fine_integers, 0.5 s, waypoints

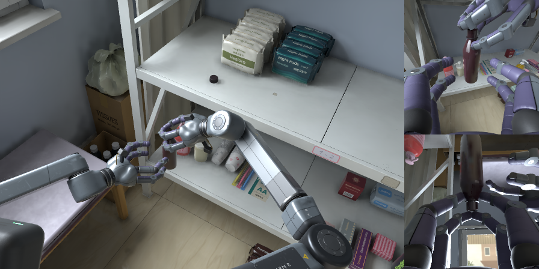R 705 -326 436, 56 57 -60, -71 71 0, 28, tips 22 -22 176, 22 25 175, -22 7 170, -22 -7 170. L 663 -268 374, 48 -84 -26, -87 -50 0, 76, tips 22 48 176, 22 -47 176, -22 -47 176, -22 47 176. Camera -98 -192 1299, 65 -21 -73, -25 -97 5
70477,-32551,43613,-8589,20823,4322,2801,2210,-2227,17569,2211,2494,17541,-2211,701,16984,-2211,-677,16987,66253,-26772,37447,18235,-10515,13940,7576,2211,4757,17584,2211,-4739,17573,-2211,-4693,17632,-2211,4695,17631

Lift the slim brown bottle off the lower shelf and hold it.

70477,-32570,45653,-8585,20816,4325,1335,2208,208,16557,2211,-910,16040,-2211,-720,16317,-2211,806,16243,66256,-26744,39435,18246,-10510,13941,7590,2211,4780,17585,2211,-4732,17635,-2211,-4733,17635,-2211,4736,17634
